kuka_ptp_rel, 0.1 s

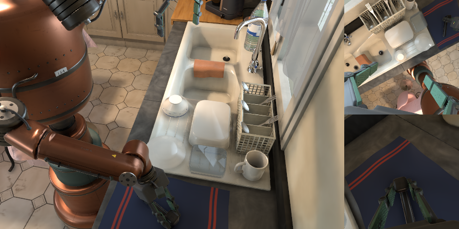R joints 80 1 -85 33 -111 48 -138, 718 161 16, 49 14 -86, 27 -96 0, 39. L joints 117 1 86 132 56 98 66, 316 466 417, 0 0 -100, 0 -100 0, 138. Torso joints 544. Camera 1014 -28 882, -57 38 -73, 56 83 0

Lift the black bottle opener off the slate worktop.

R: PTP_REL {A1 1.06, A2 2.38, A3 0.07, A4 4.55, A5 -0.07, A6 0.08, A7 1.65}
R: GRIP(29.9)
